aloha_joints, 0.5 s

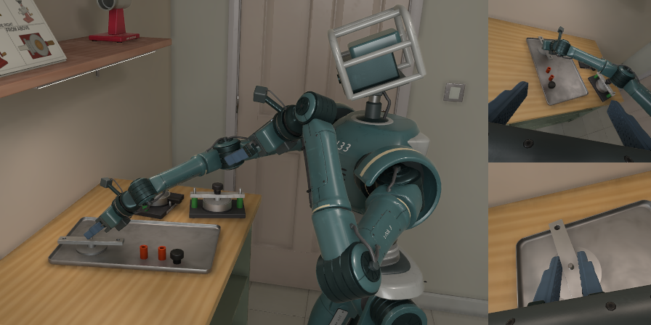R joints 73 17 -84 51 -149 56 70, 741 -200 57, 70 -23 -67, -31 -95 0, 23. L joints 74 52 -23 133 -83 83 43, 357 116 409, 48 -69 -54, -69 -68 27, 110. Torso joints 464. Base. Camera 542 1145 737, -16 -93 -33, -99 16 4
[1.296, 0.902, -0.404, 2.328, -1.444, 1.457, 0.752, 1.00, 1.270, 0.296, -1.468, 0.887, -2.594, 0.979, 1.230, 0.21, 0.464, 0.000, 0.000, 0.000]

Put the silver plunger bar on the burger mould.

[1.297, 0.901, -0.404, 2.328, -1.444, 1.457, 0.752, 1.00, 1.261, 0.290, -1.470, 0.866, -2.598, 0.954, 1.223, 0.00, 0.464, 0.000, 0.000, 0.000]
